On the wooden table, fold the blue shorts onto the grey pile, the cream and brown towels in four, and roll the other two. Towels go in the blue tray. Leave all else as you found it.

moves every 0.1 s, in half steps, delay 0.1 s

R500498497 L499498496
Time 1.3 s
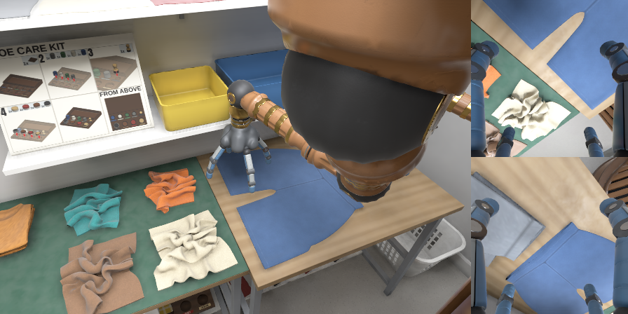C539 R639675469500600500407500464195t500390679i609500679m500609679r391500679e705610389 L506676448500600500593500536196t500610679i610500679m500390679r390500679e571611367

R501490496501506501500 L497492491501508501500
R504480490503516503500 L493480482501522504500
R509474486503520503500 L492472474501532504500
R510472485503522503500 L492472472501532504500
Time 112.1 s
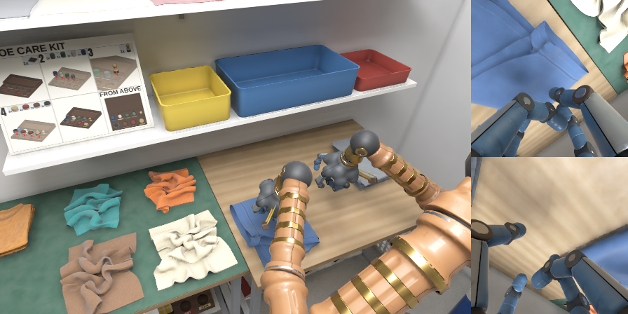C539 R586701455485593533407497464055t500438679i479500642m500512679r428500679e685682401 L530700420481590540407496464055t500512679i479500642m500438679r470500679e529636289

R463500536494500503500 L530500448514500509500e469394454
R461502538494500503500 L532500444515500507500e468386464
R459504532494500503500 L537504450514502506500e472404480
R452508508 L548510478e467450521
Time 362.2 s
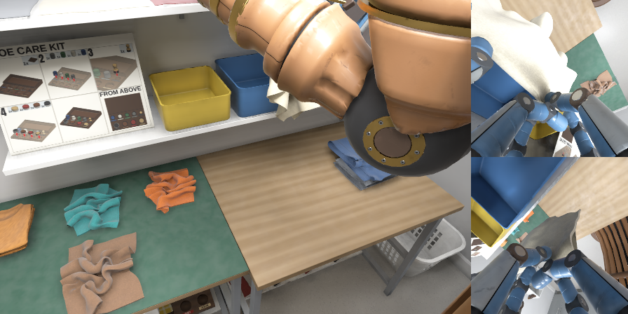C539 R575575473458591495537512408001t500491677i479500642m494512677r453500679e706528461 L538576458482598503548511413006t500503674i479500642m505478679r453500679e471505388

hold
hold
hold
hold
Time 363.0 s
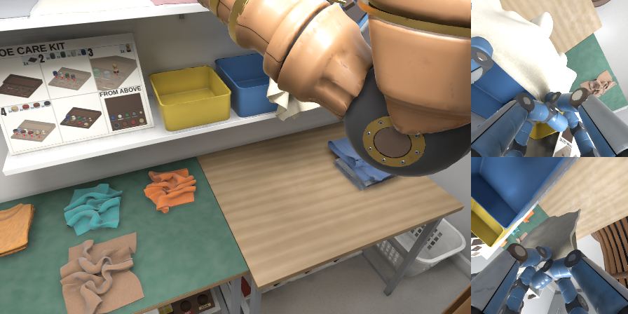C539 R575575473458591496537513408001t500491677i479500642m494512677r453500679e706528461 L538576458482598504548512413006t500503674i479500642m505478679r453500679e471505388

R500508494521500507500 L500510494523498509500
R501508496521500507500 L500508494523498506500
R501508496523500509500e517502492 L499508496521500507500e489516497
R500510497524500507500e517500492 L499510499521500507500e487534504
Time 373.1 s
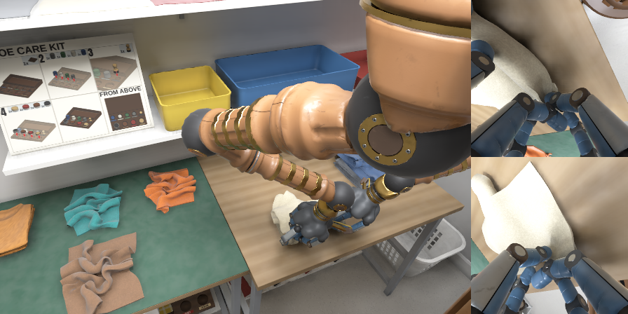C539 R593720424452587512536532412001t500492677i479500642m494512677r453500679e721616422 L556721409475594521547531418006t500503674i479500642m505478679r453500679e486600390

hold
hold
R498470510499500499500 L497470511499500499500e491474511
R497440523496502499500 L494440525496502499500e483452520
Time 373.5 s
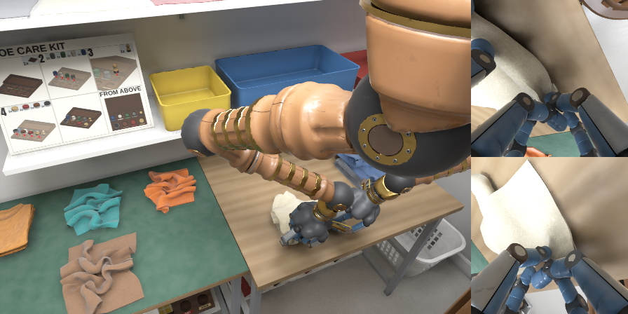C539 R593720424452587511536531412001t500492677i479500642m494512677r453500679e721615422 L556721409475595521547531417006t500503674i479500642m505478679r453500679e485600390

R497432528494502497500 L494430531496504499500e480446520
R495432527496502499500 L495432532496502499500e483450517
R495432527496504499500 L494432531496502499500e484450515
R497434525496504499500 L495434530494504500500e484448515
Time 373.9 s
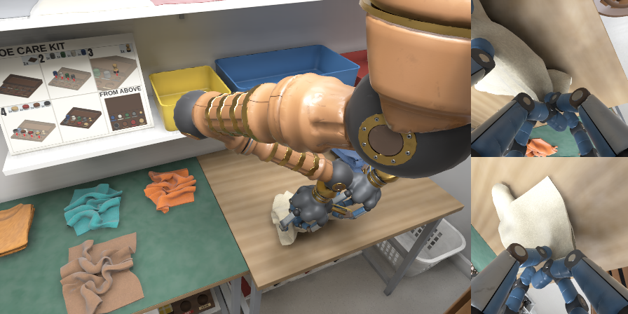C539 R592706430454588509535528411001t500492677i479500642m494512677r453500679e722607430 L555707416477595519546528416005t500503674i479500642m505478679r453500679e481589394

R501440521496510499500 L498440535494510500500e493448518
R505446517494518500500 L504446541494518500500e497446523
R508450514494520500500 L505450542494520500500e497444523
R508450514493520498500 L504450544493520498500e501444521
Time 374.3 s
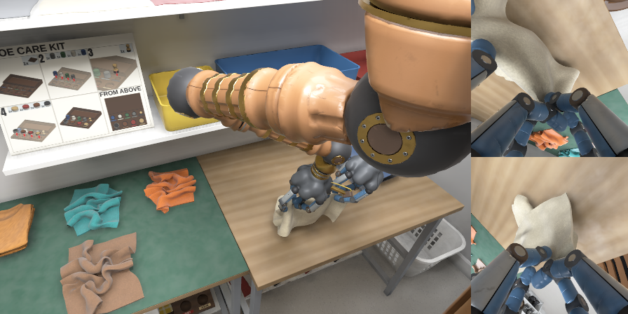C539 R592693435455589510528524407001t500492677i479500642m494512677r453500679e724601433 L555693424479596516539524411006t500503674i479500642m504478679r453500679e479577398

R508450514493520498500 L504450544493520498500e501446518
R508452514496520499500 L502450542494520500500e503448517
R508452514496520499500 L502450542494520500500e504450516
R505450514493520498500 L502448542493520498500e501448513
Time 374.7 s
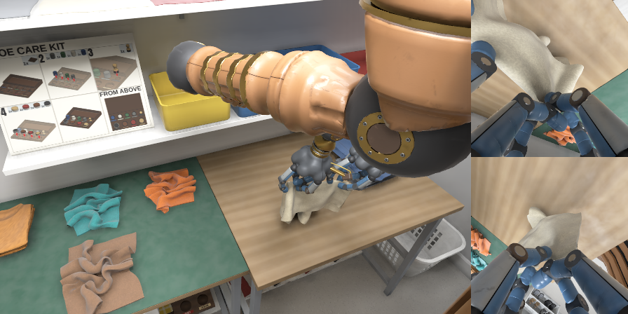C539 R595682439457590512513519403001t500491677i479500642m495512677r453500679e727599431 L556682434482597515524519405006t500503674i479500642m503478679r453500679e480565402

R505450514493522498500 L502448542493520498500e503452511
R507452513496522499500 L504452541496520499500e506454511
R513466504496524499500 L517466537497524500500
R518480496496528501500 L529478533496528501500
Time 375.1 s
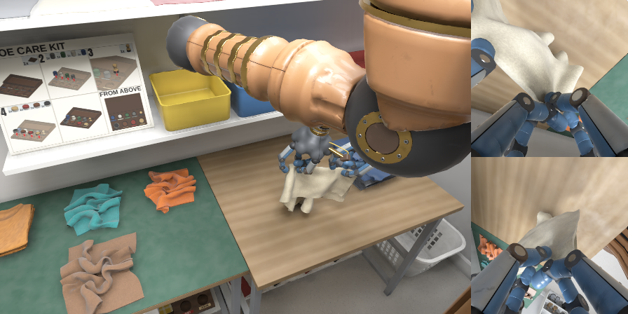C539 R597671443460591515497515401001t500491677i479500642m495512677r453500679e728598431 L557671444485598513509514401006t500503674i479500642m502478679r453500679e481554405

R520484495497530503500 L536482532496528501500
R521484493497530500500 L538482530499530501500
R520484492497528500500e502528470 L534484529499530501500
R517484492497530500500 L532484530497530500500
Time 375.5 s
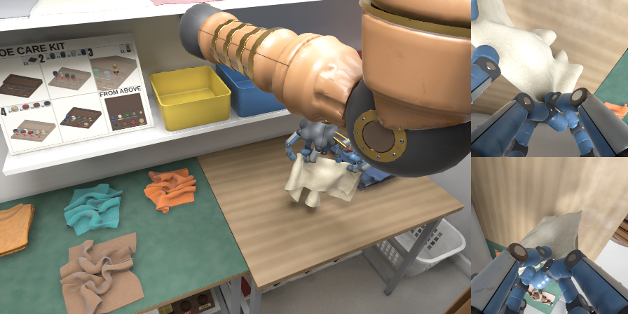C539 R601667443463591520474511404001t500491677i479500642m496512677r453500679e731603424 L565667452487598513486511402006t500503674i479500642m501478679r453500679e487550410

R517484492497530500500 L534482532496528501500e535486522
R517486495497530500500 L534482532497528503500e539484523
R518486493496530501500 L535484530499530501500e537486520
R518484493497530500500 L535484530497530500500
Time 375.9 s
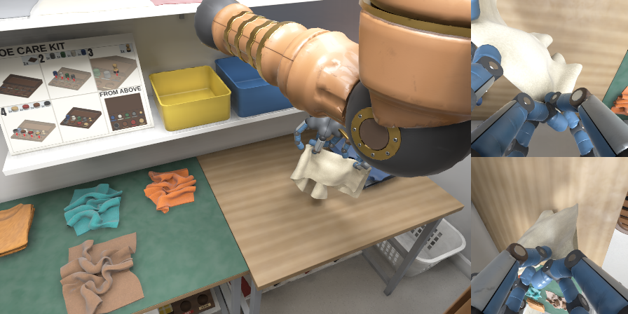C539 R606664442468591526453508412001t500491677i479500642m496512677r453500679e732609417 L573664459488598513464508407006t500503674i479500642m499478679r453500679e495547415

R518482493497528500500 L534482532497530500500
R517486492497528500500 L534484529499530501500
R510496490500530500500 L532494522499528501500
R500504489500528500500e472538480 L528502514500526500500e528504512
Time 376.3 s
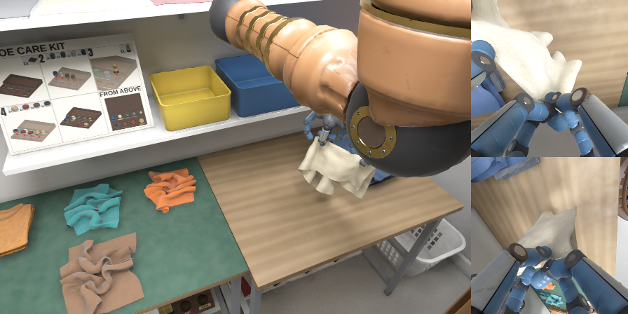C539 R611660441473591530434505425001t500491677i479500642m497512677r453500679e732614411 L581661467491599513443505418006t500503674i479500642m499478679r453500679e502545419

R497506489499528499500e466540483 L527506513501526499500e524504510
R497506489500528497500e465538487 L528506512501528499500
R497508489501528499500e465536487 L528506512501528499500
R497508489501528499500e465534487 L531506512503528500500
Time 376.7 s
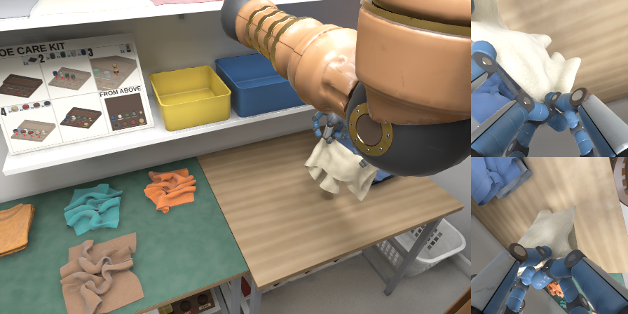C539 R611662440480592535419505441001t500491677i479500642m497512677r453500679e725622407 L588662471493599514427505432006t500503674i479500642m498478679r453500679e508546421

R497508489501528499500e463534485 L531506512501528501500
R494510489501526499500 L524508510500526500500
R482524484500516497500 L500524497500516497500
R468538481 L472538486503504497500
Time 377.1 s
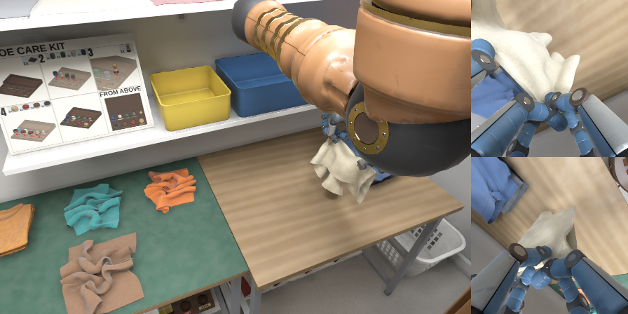C539 R611664438488591539409505460001t500491677i479500642m498512677r453500679e718630403 L595664474496599515414504449006t500503674i479500642m497478679r453500679e513548423

R461546480 L459544481503500497500
R459546478501498499500e467520498 L459546481e473524487
R463546480503498497500e468520495 L463546480501498496500e475524488
R465546478 L465544481
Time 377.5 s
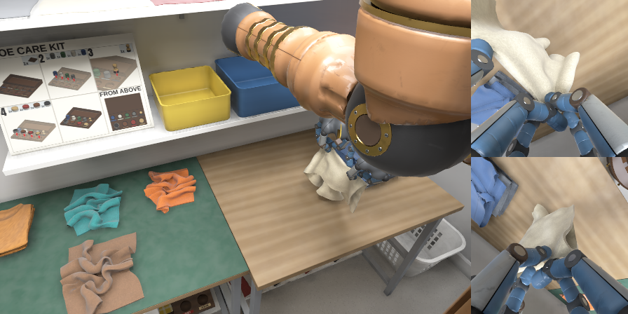C539 R603674435490591539408507462001t500491677i479500642m498512677r453500679e711634403 L588674471498599516413506451006t500503674i479500642m497478679r453500679e507553420

R463546480500500497500 L463544483501500499500
R462546481 L465546481
R462546481501498499500 L462544484501500499500
R462544481501498499500e463520488 L462544484501500496500e475524483
